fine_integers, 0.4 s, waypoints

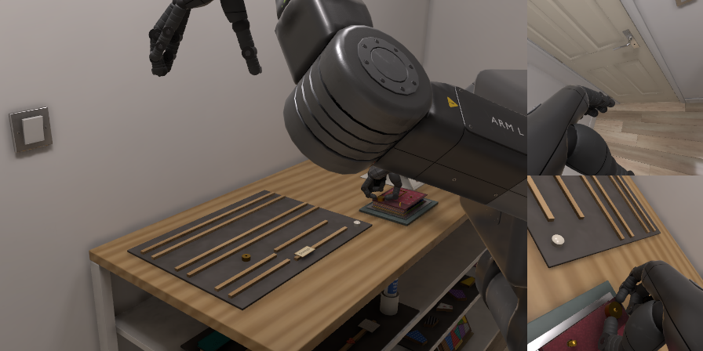R 130 -678 34, 0 0 -100, 100 -8 0, 11, tips 19 29 107, 18 65 108, 6 44 69, -10 41 62, -21 40 56. L 466 82 531, 0 0 -100, -100 0 0, 96, tips 15 12 123, 21 -106 124, 4 -106 125, -13 -107 122, -28 -104 102. Base. Camera 331 787 646, 8 -93 -35, -100 -9 0
12951,-67764,3444,23033,21305,17,1089,1916,2875,10660,1752,6538,10777,632,4389,6928,-1005,4118,6202,-2128,4018,5590,46572,8165,53098,22207,-22198,-17,9600,1506,1201,12308,2108,-10566,12423,399,-10620,12530,-1253,-10690,12154,-2814,-10437,10222,0,0,0

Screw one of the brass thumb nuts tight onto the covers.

12918,-67747,3440,22987,21355,22,1323,1772,2730,10657,1752,6638,10777,633,4390,7423,-1001,4109,6503,-2133,3885,5943,46542,8156,53112,22204,-22198,-9,9600,1506,1201,12308,2108,-10566,12423,399,-10620,12530,-1253,-10690,12154,-2814,-10437,10222,7,-3,0
